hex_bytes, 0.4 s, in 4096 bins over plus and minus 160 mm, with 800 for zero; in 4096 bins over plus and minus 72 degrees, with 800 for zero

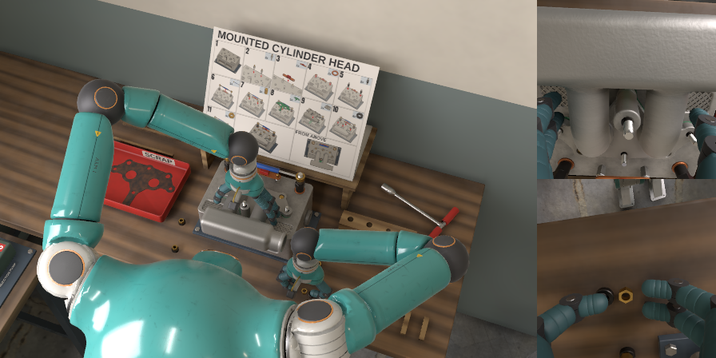R 58 1527 740, 0 100 0, -90 -1 43, 30, tips 0 -26 128, 12 22 130, -12 22 130. L -79 1361 879, 0 100 1, -94 -1 35, 126, tips 0 75 145, 12 -74 146, -12 -74 146. Base. Camera 1531, -2 82 58, 100 2 0

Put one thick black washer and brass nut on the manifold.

800800800800800800C0A80082380B8008008008007F28017F6807593800800800000800800800800800800800800800800800800
